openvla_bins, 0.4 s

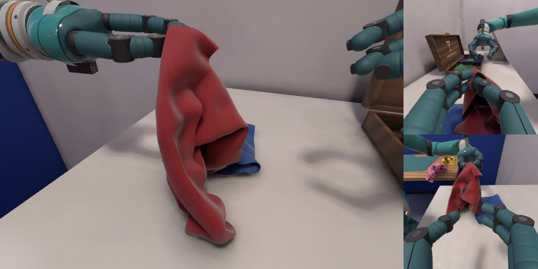R 144 -62 152, -85 24 46, 29 -51 81, 34, tips 0 -26 145, 12 25 146, -12 25 147. L -32 -99 210, 99 12 -9, -14 59 -79, 0, tips 0 8 146, 12 -4 147, -12 -4 147. Base. Head 20 31. Camera 198, 0 -85 -52

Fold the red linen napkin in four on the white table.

125 117 130 129 115 125 69 128 128 128 128 128 128 128 128 128 129 124 124 147 153 133 0 128 128 128 128 128 128 128 128 128 128 128 128 128 128
